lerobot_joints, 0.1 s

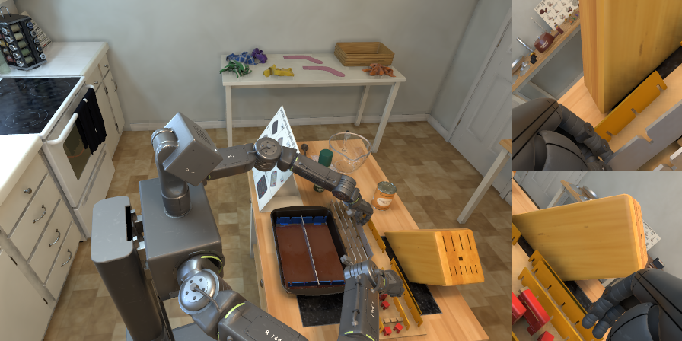R joints 114 62 -122 116 51 -50 70, 561 -255 1063, 17 1 -99, 99 3 17, 13, tips 12 27 104, 20 52 105, 5 52 105, -8 33 55, -18 33 50. L joints 91 10 -111 54 79 -43 42, 703 41 976, 0 0 -100, -98 22 0, 0, tips 12 -36 104, 21 -44 105, 5 -45 105, -8 -34 49, -18 -34 44. Torso joints 777. Base. Camera 41 -575 1894, 27 72 -64, 94 -33 3
{"right_j1.pos": 114.4, "right_j2.pos": 61.7, "right_j3.pos": -122.2, "right_j4.pos": 115.8, "right_j5.pos": 50.9, "right_j6.pos": -50.3, "right_j7.pos": 70.1, "right_grip.pos": 16, "right_thumb_x.pos": 12.2, "right_thumb_y.pos": 26.7, "right_thumb_z.pos": 104.3, "right_index_x.pos": 19.8, "right_index_y.pos": 51.8, "right_index_z.pos": 105.0, "right_middle_x.pos": 5.3, "right_middle_y.pos": 51.9, "right_middle_z.pos": 105.5, "right_ring_x.pos": -7.9, "right_ring_y.pos": 33.4, "right_ring_z.pos": 55.0, "right_little_x.pos": -18.3, "right_little_y.pos": 32.9, "right_little_z.pos": 49.6, "left_j1.pos": 91.0, "left_j2.pos": 10.4, "left_j3.pos": -111.4, "left_j4.pos": 53.6, "left_j5.pos": 78.8, "left_j6.pos": -42.9, "left_j7.pos": 42.0, "left_grip.pos": 0, "left_thumb_x.pos": 12.0, "left_thumb_y.pos": -35.6, "left_thumb_z.pos": 104.0, "left_index_x.pos": 20.7, "left_index_y.pos": -43.7, "left_index_z.pos": 105.5, "left_middle_x.pos": 5.5, "left_middle_y.pos": -44.8, "left_middle_z.pos": 104.9, "left_ring_x.pos": -8.2, "left_ring_y.pos": -33.6, "left_ring_z.pos": 48.9, "left_little_x.pos": -18.1, "left_little_y.pos": -34.1, "left_little_z.pos": 44.0, "t1.pos": 776.5, "forward.pos": 0.0, "left.pos": 0.0, "turn_left.pos": 0.0}

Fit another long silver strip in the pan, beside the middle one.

{"right_j1.pos": 114.4, "right_j2.pos": 61.8, "right_j3.pos": -122.2, "right_j4.pos": 115.9, "right_j5.pos": 50.8, "right_j6.pos": -50.3, "right_j7.pos": 70.2, "right_grip.pos": 16, "right_thumb_x.pos": 12.3, "right_thumb_y.pos": 26.2, "right_thumb_z.pos": 103.7, "right_index_x.pos": 20.3, "right_index_y.pos": 52.2, "right_index_z.pos": 105.3, "right_middle_x.pos": 5.3, "right_middle_y.pos": 51.8, "right_middle_z.pos": 105.5, "right_ring_x.pos": -7.9, "right_ring_y.pos": 33.4, "right_ring_z.pos": 55.1, "right_little_x.pos": -18.1, "right_little_y.pos": 32.9, "right_little_z.pos": 48.9, "left_j1.pos": 97.4, "left_j2.pos": 15.5, "left_j3.pos": -111.4, "left_j4.pos": 67.6, "left_j5.pos": 75.5, "left_j6.pos": -47.2, "left_j7.pos": 50.3, "left_grip.pos": 0, "left_thumb_x.pos": 19.3, "left_thumb_y.pos": -73.6, "left_thumb_z.pos": 76.7, "left_index_x.pos": 13.5, "left_index_y.pos": -22.5, "left_index_z.pos": 92.9, "left_middle_x.pos": 3.1, "left_middle_y.pos": -24.8, "left_middle_z.pos": 91.8, "left_ring_x.pos": -8.2, "left_ring_y.pos": -34.6, "left_ring_z.pos": 47.2, "left_little_x.pos": -17.8, "left_little_y.pos": -34.1, "left_little_z.pos": 43.9, "t1.pos": 776.8, "forward.pos": 0.1, "left.pos": -0.1, "turn_left.pos": 0.0}
